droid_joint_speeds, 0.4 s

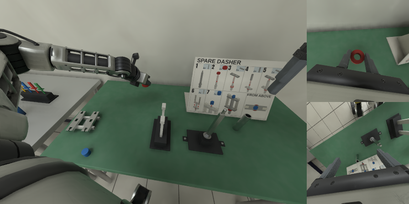R joints 128 46 -98 103 -60 103 -122, 387 -193 329, 0 0 -100, 0 100 0, 110. L joints 109 61 -122 109 -128 43 63, 559 277 141, 70 -7 -71, -10 -100 -1, 40. Torso joints 377. Base. Head 24 43. Camera 116 33 455, 67 29 -68, 40 -92 0

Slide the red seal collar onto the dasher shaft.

[0.00, 0.00, 0.00, 0.00, 0.00, 0.00, 0.00, 0.00, 0.20, -0.05, -0.06, 0.25, 0.35, -0.22, -0.51, 0.73, 0.001, 0.000, 0.000, 0.000, 0.00, 0.00]
